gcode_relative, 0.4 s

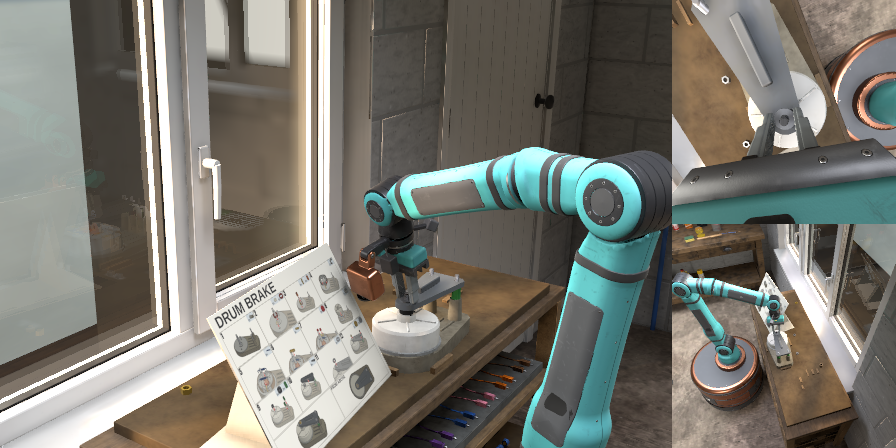R 449 -193 871, -5 -27 -96, -98 20 -1, 27. Base. Camera -388 1252 1564, 55 -78 -31, -82 -58 1

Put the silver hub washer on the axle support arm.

G91 G1 X0.0 Y0.0 Z0.0 A0.0 B0.0 C0.0 S37.6
